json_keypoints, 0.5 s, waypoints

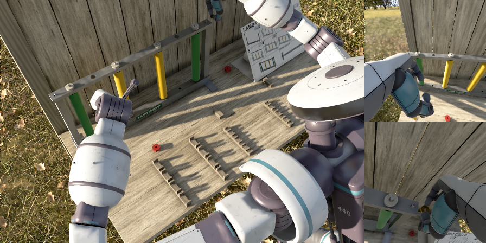R 885 -243 399, 0 0 -100, 97 -26 0, 8, tips 24 36 134, 27 75 136, 9 56 79. L 641 362 434, 20 -42 -88, -91 -42 0, 22, tips 24 -28 134, 25 -87 135, 9 -54 93. Base. Camera -106 581 1326, 51 -32 -80, -57 -82 -4
{"right": {"points": [884.5, -242.5, 518.7, 871.0, -239.1, 398.7, 898.4, -246.5, 398.7], "thumb": [24.4, 36.3, 133.9], "index": [26.9, 74.6, 135.6], "middle": [8.8, 55.7, 78.5]}, "left": {"points": [617.8, 412.6, 540.0, 622.3, 353.0, 433.8, 660.4, 370.6, 433.9], "thumb": [23.9, -28.4, 133.5], "index": [25.1, -87.2, 135.3], "middle": [8.9, -54.3, 92.7]}, "base": [0.0, 0.0, 0.000]}

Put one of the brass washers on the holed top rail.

{"right": {"points": [886.1, -236.3, 517.0, 876.9, -233.8, 397.0, 896.2, -239.1, 397.1], "thumb": [25.3, 43.5, 131.2], "index": [27.9, 68.2, 133.0], "middle": [8.8, 55.7, 78.4]}, "left": {"points": [617.8, 412.4, 539.9, 622.3, 352.8, 433.7, 660.4, 370.4, 433.8], "thumb": [23.9, -28.1, 133.5], "index": [25.3, -87.7, 135.5], "middle": [8.9, -54.3, 92.8]}}
